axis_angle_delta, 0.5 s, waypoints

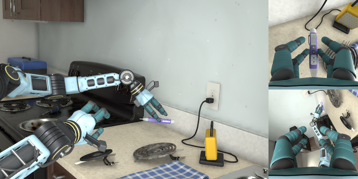R 455 66 245, 22 97 -4, -36 5 -93, 31, tips 19 -24 131, 19 23 131, -19 24 131, -19 -24 131. L 589 610 124, 68 7 -73, 29 -94 18, 38, tips 19 27 131, 19 -27 131, -19 -17 134, -19 18 134. Camera 688 -821 514, -15 97 -19, 99 16 4

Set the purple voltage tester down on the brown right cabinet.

right position: 0.0 0.0 0.0; gripper: 3.0; thumb: 0.0 0.0 0.0; index: 0.0 0.0 0.0; middle: 0.0 0.0 0.0; ring: 0.0 0.1 0.0
left position: 0.2 10.8 2.4; rotation: 1.00 0.03 0.05 21.8; gripper: 3.8; index: 0.0 -0.1 0.0; middle: 0.0 1.5 -0.5; ring: 0.0 -1.3 -0.4
